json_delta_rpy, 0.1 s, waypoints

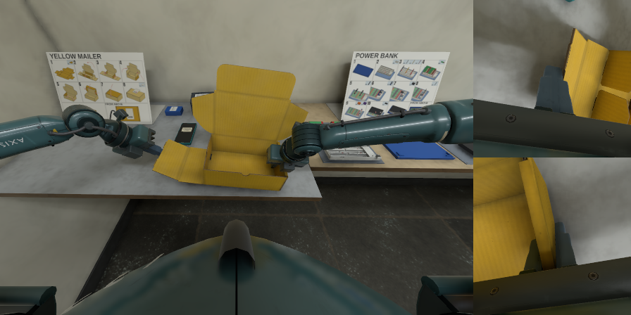R 476 -138 20, 43 9 -90, -4 -99 -12, 9. L 485 247 70, 36 -43 -83, -2 -89 46, 0. Base. Head 0 46. Camera 109 1 436, 70 0 -72, 0 -100 0

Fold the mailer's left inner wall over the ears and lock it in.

{"right": {"position": {"x": 1.7, "y": 1.9, "z": -6.1}, "rotation": {"roll": -3.0, "pitch": -0.6, "yaw": 0.2}, "grip": 0.07}, "left": {"position": {"x": -0.5, "y": -22.5, "z": 5.3}, "rotation": {"roll": -1.7, "pitch": 0.4, "yaw": -0.1}, "grip": 0.01}, "base": {"forward": 0.0, "left": -0.5, "turn_left": 0.0}, "head": {"pan": -0.3, "tilt": -0.2}}
